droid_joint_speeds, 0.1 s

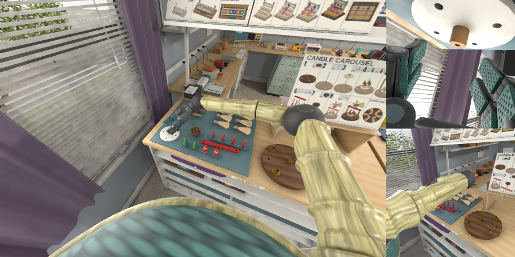R joints 89 0 73 76 -26 -55 93, 604 385 74, -58 60 -55, -72 -70 1, 70. Torso joints 670. Camera 124 30 659, 64 26 -72, 38 -93 0

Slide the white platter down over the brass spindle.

[-0.11, -0.03, -0.03, -0.06, -0.05, 0.03, -0.06, 0.64, 0.010]
